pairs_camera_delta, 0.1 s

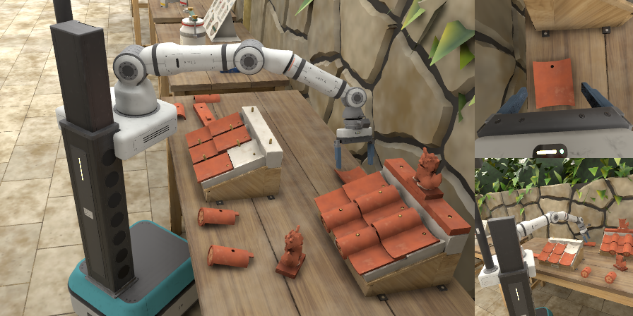R 403 17 1541, 6 98 16, -96 10 -25, 110. Base. Camera 880, 4 -85 -53

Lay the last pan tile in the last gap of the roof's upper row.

position x=+4 y=+10 z=+3 rotation rx=+0.0 ry=+0.0 rz=-0.3 grip=+1 | base forward=+0 left=+0 turn_left=+0.0
